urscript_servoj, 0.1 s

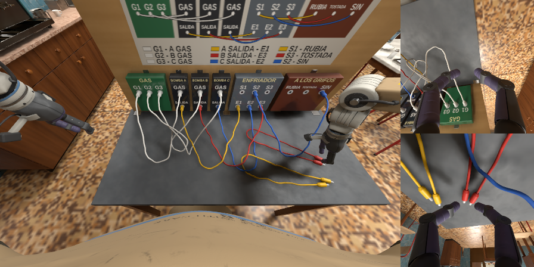R joints 103 52 -130 93 -77 -5 147, 342 -514 59, -11 -32 -94, 95 -31 0, 28, tips 0 -23 146, 0 22 147. L joints 142 62 -123 130 -79 16 55, 340 362 241, 21 -4 -98, 17 99 0, 27, tips 0 22 146, 0 -22 146. Torso joints 527. Base. Head 0 54. Camera 92 0 566, 58 0 -81, 0 -100 0
servoj([1.8032, 0.9158, -2.2632, 1.6193, -1.3369, -0.0834, 2.5637]) # right
rq_move(198) # right
set_thumb([0.000, -0.023, 0.146]) # right
set_index([0.000, 0.022, 0.147]) # right
servoj([2.4755, 1.0769, -2.1447, 2.2613, -1.3703, 0.2744, 0.9581]) # left
rq_move(201) # left
set_thumb([0.000, 0.022, 0.146]) # left
set_index([0.000, -0.022, 0.146]) # left
set_torso([0.527])
set_base([0.000, 0.000, 0.0000])
set_head([-0.0013, 0.9435])

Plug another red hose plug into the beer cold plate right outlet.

servoj([1.7873, 0.9030, -2.2597, 1.6068, -1.3351, -0.0806, 2.5885]) # right
rq_move(199) # right
set_thumb([0.000, -0.023, 0.145]) # right
rq_move(200) # left
set_base([0.000, 0.000, -0.0001])
set_head([-0.0024, 0.9422])
